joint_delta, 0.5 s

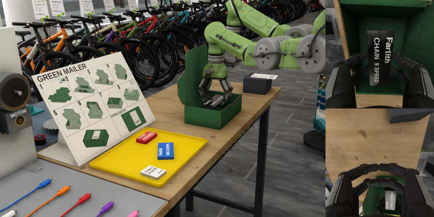R joints 14 5 67 44 126 142 -69, 571 -316 990, 10 0 -99, -99 1 -10, 0, tips 18 -8 130, 18 5 130, -18 7 130, -18 -6 130. L joints -32 19 51 32 135 126 -11, 531 -86 912, 0 1 -100, 100 3 0, 50, tips 19 33 146, 18 -33 146, -18 -33 146, -18 33 146. Torso joints 742. Base. Camera 18 1109 1341, 50 -80 -34, -85 -52 -4

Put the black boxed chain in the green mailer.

R500499501500500501500501t500501499i500498499m500498499r500502499 L501510415519555406554486t500497499i500504499m500504499r500496499 B500500500
